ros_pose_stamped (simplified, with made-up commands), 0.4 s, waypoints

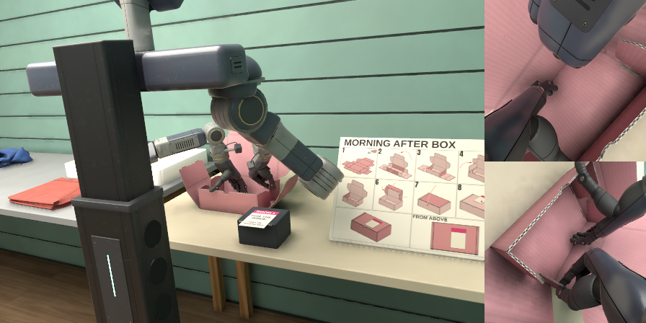R 526 -82 66, 43 -38 -82, 23 92 -30, 0, tips 16 38 124, 17 51 125, 6 44 65, -10 40 58, -21 40 53. L 472 66 35, -39 12 -91, -87 28 41, 96, tips 15 38 104, 21 -130 107, 4 -130 108, -12 -131 105, -31 -125 84. Base. Camera -767 -640 532, 86 44 -25, 43 -90 -8
right_pose: {position: {x: 0.5258, y: -0.0818, z: 0.0658}, orientation: {x: 0.076, y: 0.951, z: -0.179, w: 0.239}}
right_gripper: {position: 0.0000}
right_thumb: {thumb_x: 0.0162, thumb_y: 0.0380, thumb_z: 0.1240}
right_index: {index_x: 0.0167, index_y: 0.0507, index_z: 0.1250}
right_middle: {middle_x: 0.0064, middle_y: 0.0438, middle_z: 0.0652}
right_ring: {ring_x: -0.0096, ring_y: 0.0400, ring_z: 0.0582}
right_little: {little_x: -0.0212, little_y: 0.0403, little_z: 0.0525}
left_pose: {position: {x: 0.4720, y: 0.0661, z: 0.0352}, orientation: {x: 0.575, y: -0.791, z: -0.168, w: 0.124}}
left_gripper: {position: 0.0960}
left_thumb: {thumb_x: 0.0149, thumb_y: 0.0378, thumb_z: 0.1045}
left_index: {index_x: 0.0213, index_y: -0.1300, index_z: 0.1068}
left_middle: {middle_x: 0.0037, middle_y: -0.1299, middle_z: 0.1082}
left_ring: {ring_x: -0.0121, ring_y: -0.1305, ring_z: 0.1047}
left_little: {little_x: -0.0306, little_y: -0.1247, little_z: 0.0836}
base: {forward: 0.0000, left: 0.0000, turn_left: 0.000}

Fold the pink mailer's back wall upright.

right_pose: {position: {x: 0.5080, y: -0.0828, z: 0.0385}, orientation: {x: 0.075, y: 0.952, z: -0.182, w: 0.233}}
right_gripper: {position: 0.0002}
right_thumb: {thumb_x: 0.0181, thumb_y: 0.0615, thumb_z: 0.1138}
right_index: {index_x: 0.0216, index_y: 0.0274, index_z: 0.1130}
right_middle: {middle_x: 0.0064, middle_y: 0.0448, middle_z: 0.0627}
right_ring: {ring_x: -0.0097, ring_y: 0.0406, ring_z: 0.0578}
right_little: {little_x: -0.0210, little_y: 0.0406, little_z: 0.0520}
left_pose: {position: {x: 0.4696, y: 0.0672, z: 0.0189}, orientation: {x: 0.580, y: -0.790, z: -0.160, w: 0.117}}
left_thumb: {thumb_x: 0.0168, thumb_y: 0.0248, thumb_z: 0.1135}
left_index: {index_x: 0.0212, index_y: -0.1302, index_z: 0.1070}
left_middle: {middle_x: 0.0032, middle_y: -0.1261, middle_z: 0.1109}
left_ring: {ring_x: -0.0121, ring_y: -0.1308, ring_z: 0.1041}
left_little: {little_x: -0.0304, little_y: -0.1245, little_z: 0.0834}
base: {forward: -0.0001, left: 0.0001, turn_left: 0.000}
